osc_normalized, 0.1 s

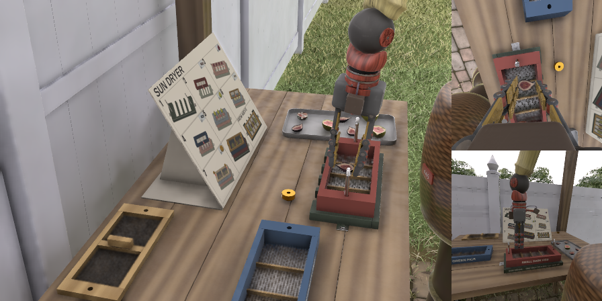R 437 118 110, 8 -5 -100, 90 -44 9, 40. Camera 737 1114 672, -4 -88 -47, -100 6 -2

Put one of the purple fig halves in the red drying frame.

[-0.001, 0.015, -0.027, -0.002, 0.001, 0.009, 0.42]
